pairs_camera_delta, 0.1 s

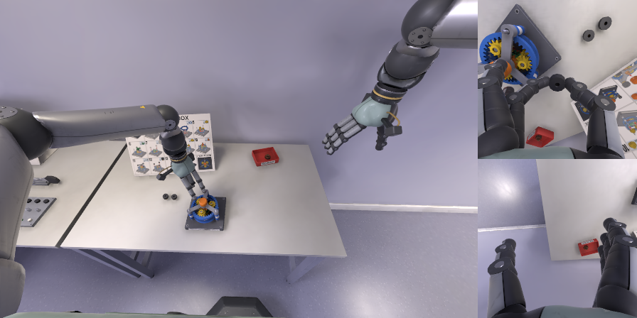R 337 -40 519, 0 69 73, -100 -2 2, 126, tips 0 -75 145, 23 74 147, 0 74 147, -23 74 147. L -211 95 735, 0 68 73, -70 -52 49, 19, tips 0 19 144, 23 -78 145, 0 -17 146, -23 -78 145. Base. Camera 748, 0 -68 -73

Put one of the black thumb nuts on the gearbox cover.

R: position x=+0 y=+0 z=-1 index index_x=+0 index_y=+0 index_z=+0 middle middle_x=+0 middle_y=+0 middle_z=+0 | L: position x=+10 y=-4 z=-7 rotation rx=-0.1 ry=-6.2 rz=-6.6 grip=-15 thumb thumb_x=+0 thumb_y=-7 thumb_z=-2 index index_x=+0 index_y=+1 index_z=+0 middle middle_x=+0 middle_y=+13 middle_z=-4 ring ring_x=+0 ring_y=+0 ring_z=+0 | base forward=+0 left=+0 turn_left=+0.0
